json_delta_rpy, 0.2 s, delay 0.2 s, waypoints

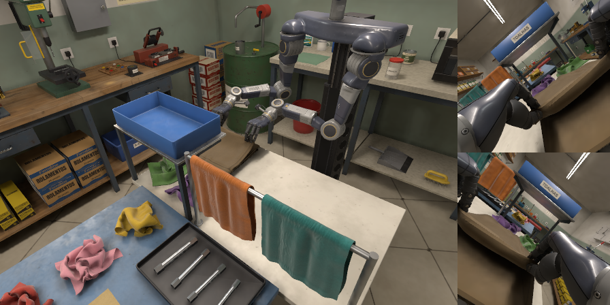R 520 -271 99, 53 24 -81, 74 34 58, 3, tips 15 33 124, 21 51 126, 3 52 128, -13 47 122, -28 49 110. L 462 -81 98, 57 10 -81, -80 -13 -58, 3, tips 18 -32 125, 21 -50 126, 8 -50 126, -13 -47 122, -28 -49 110. Base. Camera 1141 846 845, -42 -69 -58, -84 55 -5

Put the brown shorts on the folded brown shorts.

{"right": {"position": {"x": -25.6, "y": -9.1, "z": -25.2}, "rotation": {"roll": 0.0, "pitch": 0.3, "yaw": -0.1}, "grip": 0.00, "thumb": {"thumb_x": 5.0, "thumb_y": 40.1, "thumb_z": -20.9}, "index": {"index_x": -3.1, "index_y": -25.5, "index_z": -13.5}, "middle": {"middle_x": 2.5, "middle_y": -15.9, "middle_z": -9.9}, "ring": {"ring_x": 0.2, "ring_y": -0.8, "ring_z": -0.3}, "little": {"little_x": -0.3, "little_y": 0.8, "little_z": 0.0}}, "left": {"position": {"x": -26.3, "y": -7.8, "z": -25.3}, "rotation": {"roll": -0.5, "pitch": 0.5, "yaw": 0.1}, "grip": 0.00, "thumb": {"thumb_x": 2.5, "thumb_y": -41.2, "thumb_z": -22.2}, "index": {"index_x": -2.2, "index_y": 23.8, "index_z": -11.9}, "middle": {"middle_x": -3.7, "middle_y": 11.9, "middle_z": -6.7}, "ring": {"ring_x": 0.1, "ring_y": 0.3, "ring_z": -0.1}, "little": {"little_x": 0.1, "little_y": 0.0, "little_z": 0.0}}, "base": {"forward": 0.2, "left": 0.6, "turn_left": 0.0}}
